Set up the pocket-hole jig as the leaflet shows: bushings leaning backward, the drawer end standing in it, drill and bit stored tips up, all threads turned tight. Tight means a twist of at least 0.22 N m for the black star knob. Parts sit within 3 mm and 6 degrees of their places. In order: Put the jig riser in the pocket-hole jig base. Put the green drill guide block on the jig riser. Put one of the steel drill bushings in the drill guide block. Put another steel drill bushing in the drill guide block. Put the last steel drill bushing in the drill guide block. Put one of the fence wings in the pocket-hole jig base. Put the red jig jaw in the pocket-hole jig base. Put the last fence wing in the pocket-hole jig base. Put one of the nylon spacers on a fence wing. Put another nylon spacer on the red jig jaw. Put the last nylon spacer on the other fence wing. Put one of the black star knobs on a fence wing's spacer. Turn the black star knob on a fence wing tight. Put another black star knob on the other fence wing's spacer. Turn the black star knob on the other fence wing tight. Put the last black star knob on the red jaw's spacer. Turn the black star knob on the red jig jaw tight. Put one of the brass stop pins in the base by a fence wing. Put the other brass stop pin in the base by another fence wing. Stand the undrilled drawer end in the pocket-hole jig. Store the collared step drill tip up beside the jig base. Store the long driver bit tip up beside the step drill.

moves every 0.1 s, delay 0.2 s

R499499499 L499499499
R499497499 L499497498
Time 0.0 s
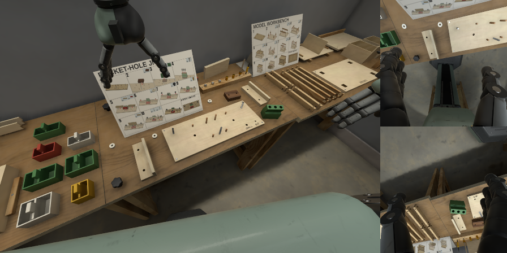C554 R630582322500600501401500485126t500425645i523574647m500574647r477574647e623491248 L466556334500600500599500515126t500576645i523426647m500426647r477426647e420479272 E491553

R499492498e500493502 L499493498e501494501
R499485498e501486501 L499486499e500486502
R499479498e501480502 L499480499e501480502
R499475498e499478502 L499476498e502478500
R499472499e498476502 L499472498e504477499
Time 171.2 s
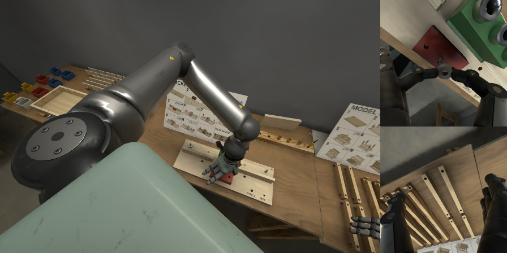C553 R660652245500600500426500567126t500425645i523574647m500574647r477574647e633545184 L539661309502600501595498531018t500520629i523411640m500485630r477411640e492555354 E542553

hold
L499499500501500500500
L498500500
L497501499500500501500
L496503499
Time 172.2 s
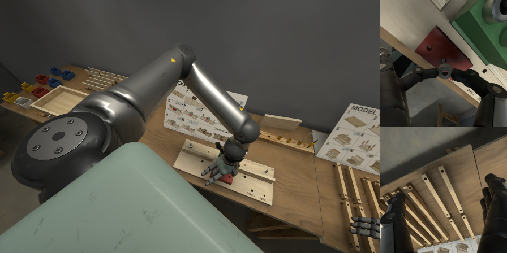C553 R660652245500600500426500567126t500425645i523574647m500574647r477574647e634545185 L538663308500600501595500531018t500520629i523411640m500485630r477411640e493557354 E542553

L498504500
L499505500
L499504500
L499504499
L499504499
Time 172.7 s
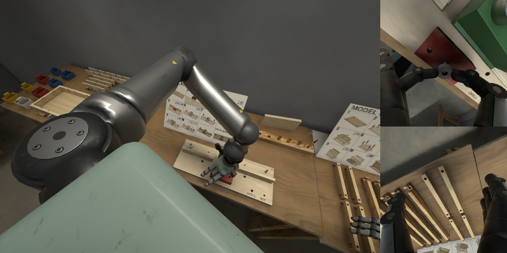C553 R660652245500600500426500567126t500425645i523574647m500574647r477574647e634545185 L538666308499600501595501531018t500520629i523411640m500485630r477411640e494558353 E542553

L499504500
L499504500
L499505500
L499505500
L498504500
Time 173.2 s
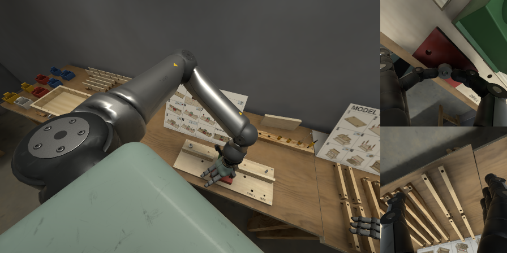C553 R660652245500600500426500567126t500425645i523574647m500574647r477574647e634545184 L538668308499600501595501531018t500520629i523411640m500485630r477411640e494560353 E542553

L498504500
L499504500
L499503499
L498499500t500497500m500507497
hold
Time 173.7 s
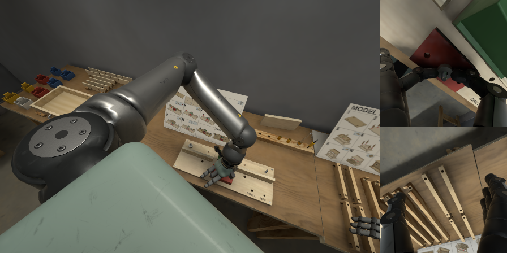C553 R660652245500600500426500567126t500425645i523574647m500574647r477574647e634545185 L538671308499600501595501531017t500520628i523411640m500485630r477411640e494562353 E542553

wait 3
L499500500
Lt500497499m500506497
Lt500499500m500503499
Lt500501500m500500501
Lm500499500
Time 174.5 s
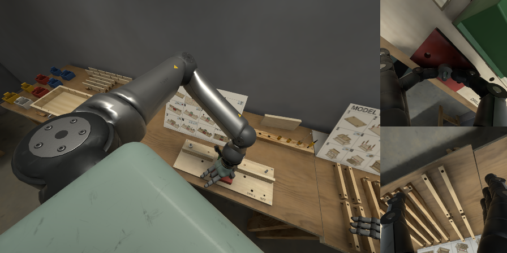C553 R660652245500600500426500567126t500425645i523574647m500574647r477574647e634545185 L537671308499600501595501531018t500520629i523411640m500485630r477411640e494562353 E542553

Lt500501500
Lt500502500m500499499
Lt500503500m500498499
Lt500508501i500497498m500492500r500497498
Lt500509501i500494495m500491500r500494495
Lt500509502i500491493m500493501r500495496
Lt500507501m500497500r500490492
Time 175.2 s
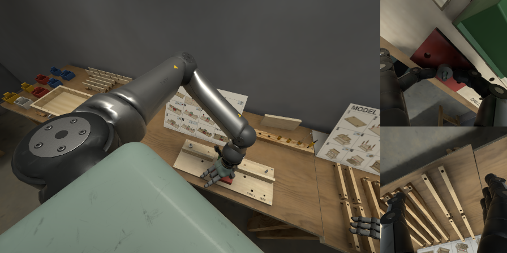C553 R660652245500600500426500567126t500425645i523574647m500574647r477574647e634545185 L537671308499600501595501531027t500524629i523410639m500480630r477410640e494562353 E542553

Lr500490492
Lr500491493
Li500496497
Lt500501500i500496497r500496497
Lt500499500i500494494r500495496
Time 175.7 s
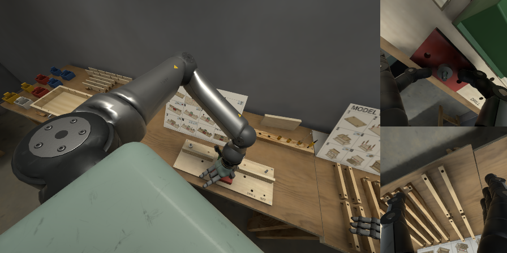C553 R660652245500600500426500567126t500425645i523574647m500574647r477574647e634545185 L537671308499600501595501531038t500531629i523404635m500475630r477402634e494562353 E542553

L499499499t500497500m500502500
L501491499500498500500t500494499i500498499m500505498r500500499
L504481498500495500500t500494499i500503502m500506498r500505504
L510481497500490500500t500498500i500498498m500498500r500500499
L517488495500485500500t500499501i500496496m500496502r500496496
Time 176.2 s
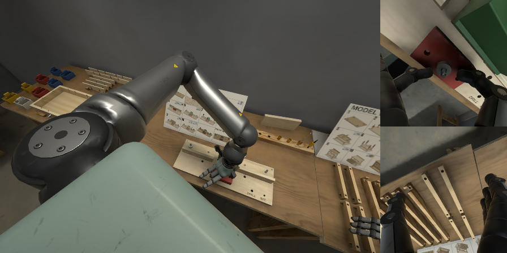C553 R660652245500600500426500567126t500425645i523574647m500574647r477574647e634545184 L538668308499600501594501533033t500528628i523401632m500478629r477400632e494561353 E542553

L520492497500482500500m500496502r500491492
L521493501500482500500
L520494506500481500500
L519495510500481500500r500496496
L518496513500482499500
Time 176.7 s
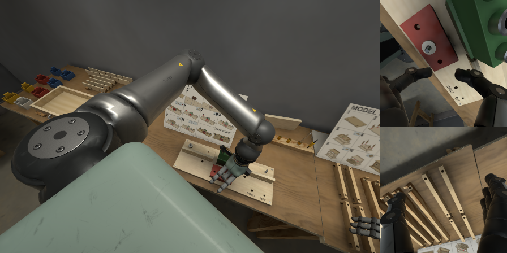C553 R660652245500600500426500567126t500425645i523574647m500574647r477574647e633545185 L548662308498600500580501560033t500526629i523398629m500475631r477399631e499559350 E542553

L516496515501482499500r500498498
L516496516500482500500r500498498
L515496517500482500500r500498498
L515497518500481499500r500497497
L514497518500482499500
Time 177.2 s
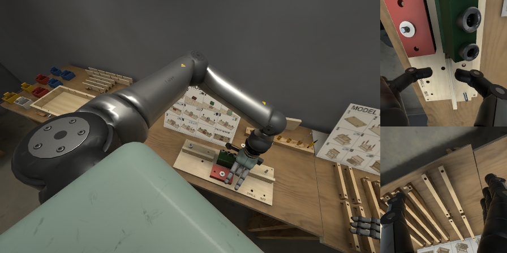C553 R660652245500600500426500567126t500425645i523574647m500574647r477574647e634545185 L559660315498600500555501584033t500526629i523397629m500475631r477400631e502559349 E542553

L513498518501482500500
L513498518501482500500e506499496
L513498518500482499500e505499497
L512499520500482499500
L511501521500481500500
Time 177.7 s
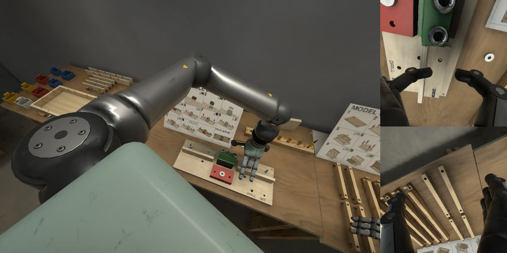C553 R660652245500600500426500567126t500425645i523574647m500574647r477574647e633545184 L567659325499600500522500598033t500526629i523397629m500475631r477400631e504560348 E542553

L510502520500482500500
L509503521500482499500
L508504520500482499500
L506506521501482500500
L504508521501482500500
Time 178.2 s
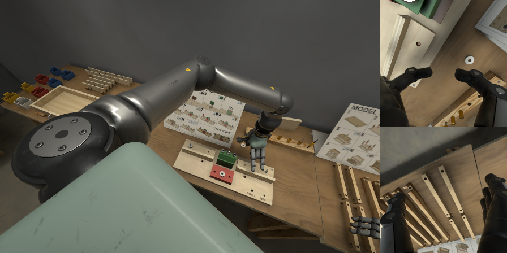C553 R660651245500600500426500567126t500425645i523574647m500574647r477574647e633545184 L573661337499600500487500599033t500526629i523397629m500475631r477400631e506561346 E542553

L502509520500482499500
L501511521500481499500
L500512520500482500500
L500513518500482500500
L500516513501483499500
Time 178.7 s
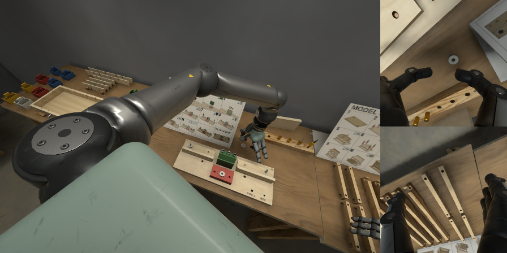C553 R660651245500600500426500567126t500425645i523574647m500574647r477574647e633545184 L576666348499600499454500589033t500526629i523397629m500475631r477400631e509566344 E542553

L500519506501486499500
L499513502500491500500
L498505500500496500500
hold
hold
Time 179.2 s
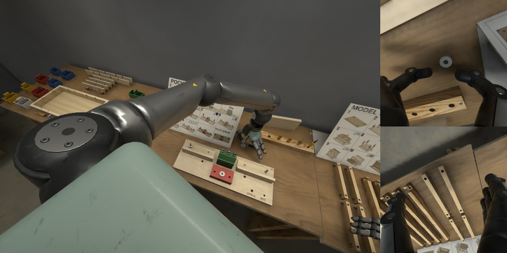C553 R659651245500600500426500567126t500425645i523574647m500574647r477574647e633545184 L577674353499600499433500574033t500526629i523397629m500475631r477400631e511572340 E542553

hold
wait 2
L497498500
hold
L497499500
hold
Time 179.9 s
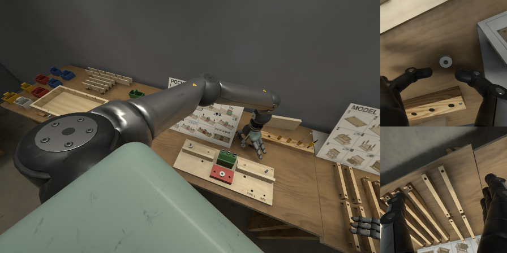C553 R660651245500600500426500567126t500425645i523574647m500574647r477574647e633545184 L576674353500600500433500574033t500526629i523397629m500475631r477400631e511572340 E542553

hold
L497506500
L496513500
L497516499
L498515500
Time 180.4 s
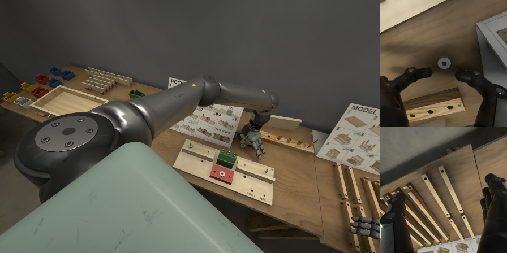C553 R660651245500600500426500567126t500425645i523574647m500574647r477574647e633545184 L576676354499600500433500574033t500526629i523397629m500475631r477400631e511573340 E542553

L498509500
hold
hold
hold
hold
hold
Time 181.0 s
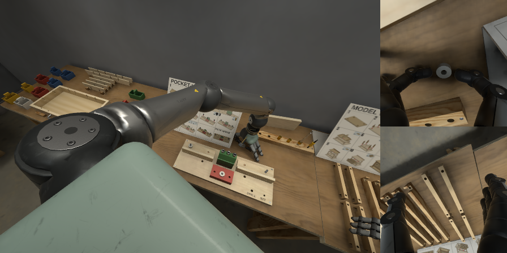C553 R659651245500600500426500567126t500425645i523574647m500574647r477574647e633545184 L576681354499600500433500574033t500526629i523397629m500475631r477400631e512576338 E542553

L498500499
L498502499
L498502499
L498501500
L498501500
L498502499
L498499500r500495496
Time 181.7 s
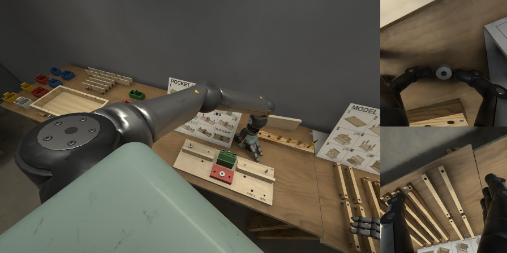C553 R660651245500600500426500567126t500425645i523574647m500574647r477574647e633545184 L576682354500600500433500574033t500526629i523397629m500475631r477400631e512577337 E542553

hold
L498499499r500497497
Lr500501500
L498499499r500501501
Lt500501500
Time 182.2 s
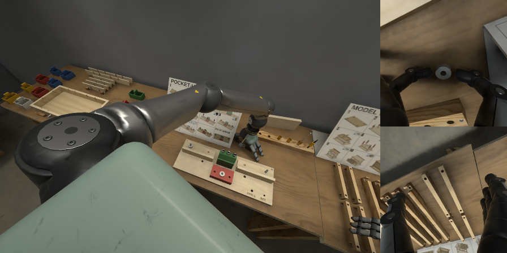C553 R660652245500600500426500567126t500425645i523574647m500574647r477574647e633545184 L576682354500600500433500574033t500526629i523397629m500475631r477396628e512577337 E542553

Lt500498500m500502500
Lt500495500m500505500
L498500499
L498501499m500505500
Lt500497500m500505500
Lm500505500
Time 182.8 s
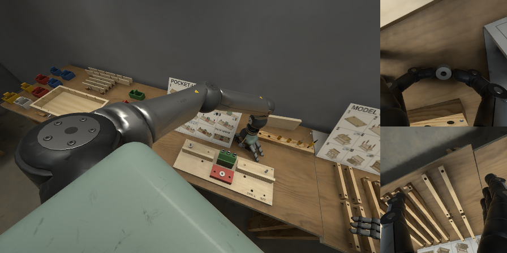C553 R660651245500600500426500567126t500425645i523574647m500574647r477574647e633545184 L576682354500600500433500574025t500523629i523397629m500480630r477397629e512577337 E542553

Lt500497500m500505500
Lt500497500m500505500
Lt500500499i500501501m500502499r500501501
Lt500498499i500503503m500504498r500504504
Lt500498498i500506505m500505497r500506505
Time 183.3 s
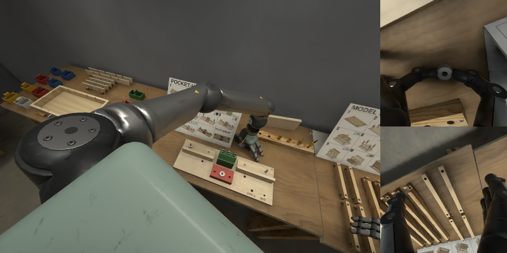C553 R660651245500600500426500567126t500425645i523574647m500574647r477574647e633545184 L576682354500600500433500574019t500521629i523397629m500484631r477397629e512577337 E542553

Lt500496499i500506505m500506498r500506505
Li500506505m500506498r500506505
L497500500i500506505r500506505
hold
L498499500500500500500t500496499i500506505r500507505
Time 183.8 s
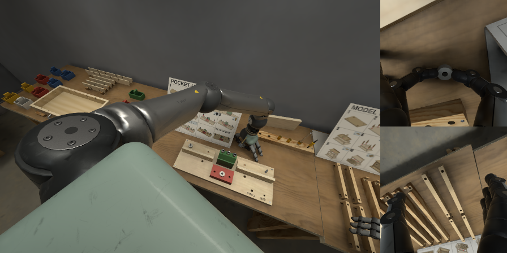C553 R660651245500600500426500567126t500425645i523574647m500574647r477574647e633545184 L576682353500600499433500574018t500521628i523401632m500485630r477401632e512577337 E542553

L497497500i500506505m500506497r500508506
L496494501501500501500i500506505r500508506
L496486501i500507505
L499477498
L503467490501498500500
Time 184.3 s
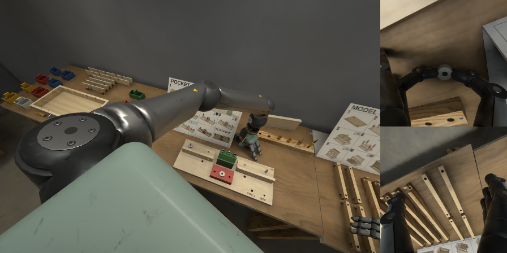C553 R660651245500600500426500567126t500425645i523574647m500574647r477574647e633545184 L575680354500600499433500574018t500520629i523408638m500485630r477408638e511576338 E542553

L506461479500497500500
L511468466500497500500
L517477454500497500500e519484490
L518485449e527482484
L520486449500497500500e529481480
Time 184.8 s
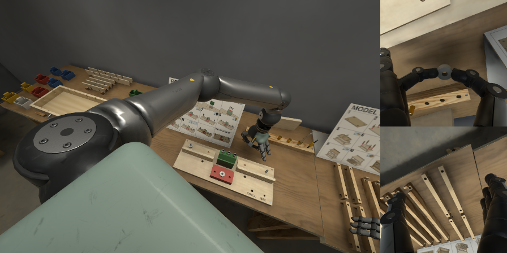C553 R660651245500600500426500567126t500425645i523574647m500574647r477574647e634545184 L580664342500600500430500572018t500520629i523411640m500485630r477411640e510569342 E542553

L518488450500497500500e527481478
L516491453500497500500e527480475
L511505465e523492476
L507518479499498500500e516507480
L502516491
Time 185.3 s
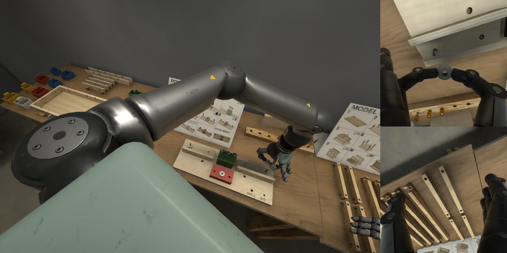C553 R659651245500600500426500567126t500425645i523574647m500574647r477574647e633545184 L591659316500600501426499568018t500520629i523411640m500485630r477411640e523558332 E542553

hold
hold
hold
L498499499
L498501500501500500500
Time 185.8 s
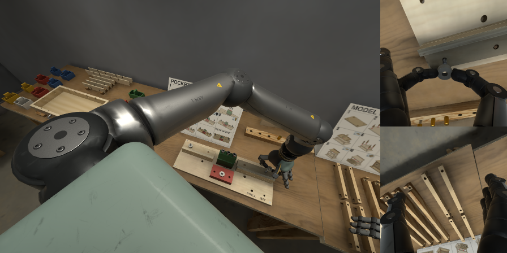C553 R659652245500600500426500567126t500425645i523574647m500574647r477574647e633545184 L592664312500600500425500567018t500520629i523411640m500485630r477411640e527560327 E542553

L498503500
L498504500
L498503501
L498503501501500501500
L498503500
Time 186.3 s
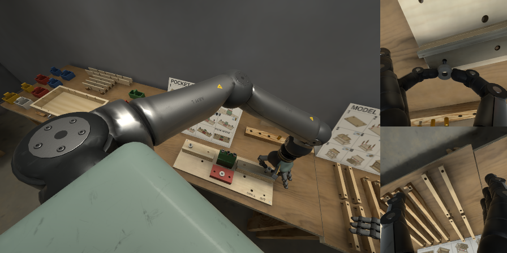C553 R659652245500600500426500567126t500425645i523574647m500574647r477574647e633545185 L592666313499600501425499567018t500520629i523411640m500485630r477411640e527561327 E542553

L498504499
L498504500
L498504500
L498504501
L498504500
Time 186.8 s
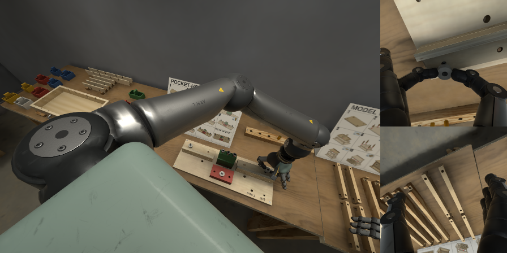C553 R659652245500600500426500567126t500425645i523574647m500574647r477574647e633545185 L592668313498600502425498567018t500520629i523411640m500485630r477411640e528562325 E542553

L498503499
L498504499
L498504500
L499504500
L499504500
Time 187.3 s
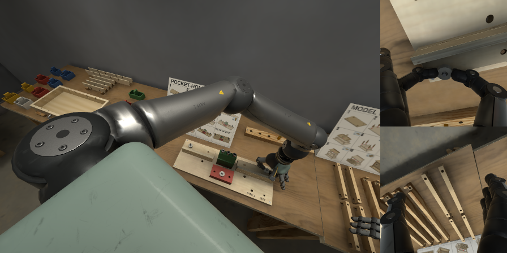C553 R659652245500600500426500567126t500425645i523574647m500574647r477574647e633545185 L591671313498600502425498567018t500520629i523411640m500485630r477411640e529564325 E542553

L498504500
L498503499
L498504499
L498504500
L498502500
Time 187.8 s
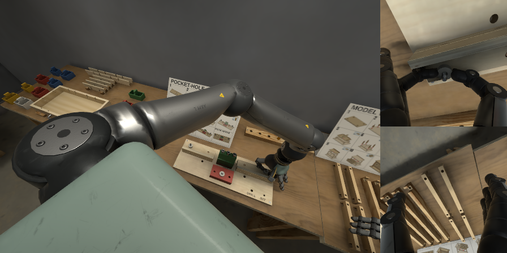C553 R659652245500600500426500567126t500425645i523574647m500574647r477574647e633545185 L592673313498600502425498567018t500520629i523411640m500485630r477411640e529566324 E542553

L498499500
hold
hold
hold
hold
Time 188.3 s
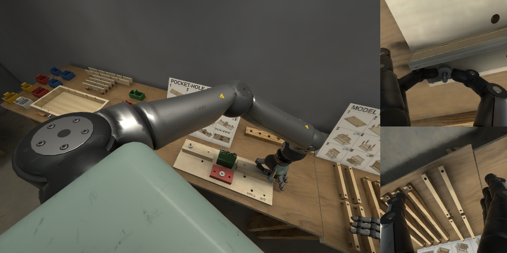C553 R659652245500600500426500567126t500425645i523574647m500574647r477574647e633545185 L592674313498600502426498567018t500520629i523411640m500485630r477411640e529566323 E542553

hold
Lt500498499m500503499
Lt500500499m500501500
Lt500501500m500499500
Lt500501500
Lt500501500m500499500
Lt500502500m500498500
Lt500506501i500499499m500494500r500499499
Lt500506501i500493495m500492500r500493495
Li500492494m500491501r500494496
Li500491493m500495501r500488491
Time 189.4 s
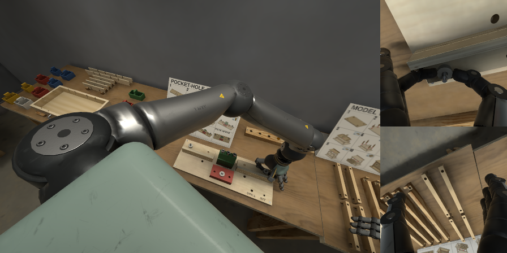C553 R659652245500600500426500567126t500425645i523574647m500574647r477574647e633545185 L592674313498600502425498567023t500523629i523412640m500482630r477411640e529566324 E542553

Li500493494m500499501r500492494
Li500493494r500492493
Lt500501500
hold
Lt500499500r500496496
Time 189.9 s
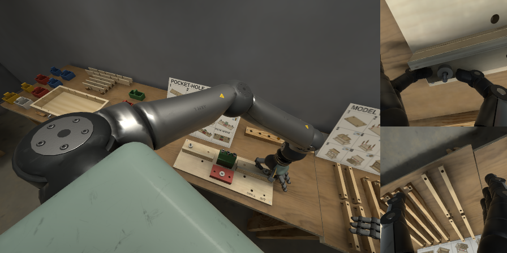C553 R659652245500600500426500567126t500425645i523574647m500574647r477574647e633545185 L592674313498600502425498567034t500528629i523401632m500476630r477401633e529566324 E542553

L498499500t500498500
L498493500t500497500
L498482500
L499473500
L499469500
L498477499
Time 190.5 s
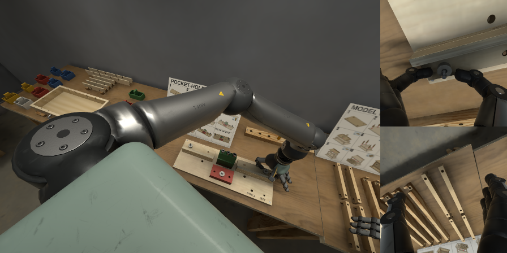C553 R659652245500600500426500567126t500425645i523574647m500574647r477574647e633545185 L591670313498600502425498567032t500526629i523398630m500476631r477401632e528564325 E542553

L498489499
hold
L499499500
hold
Lt500502502m500499502
